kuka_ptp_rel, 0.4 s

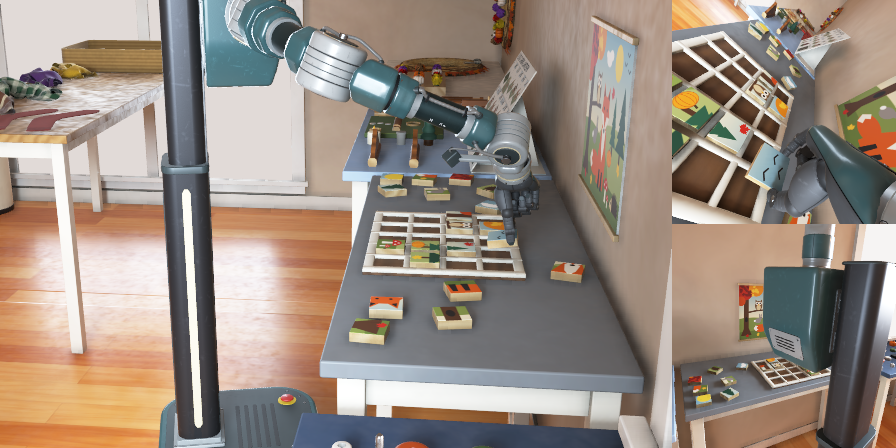R joints 63 75 -85 71 131 -56 -96, 497 -448 67, 12 -5 -99, 37 93 0, 32, tips 15 15 124, 15 80 125, 6 45 62, -10 42 56, -22 42 51. Torso joints 732. Base. Camera -55 -1941 589, 14 94 -31, 99 -15 0

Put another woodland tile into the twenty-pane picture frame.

PTP_REL {A1 -1.64, A2 -1.28, A3 1.30, A4 -6.89, A5 2.13, A6 -6.34, A7 -9.43}
GRIP(17.0)
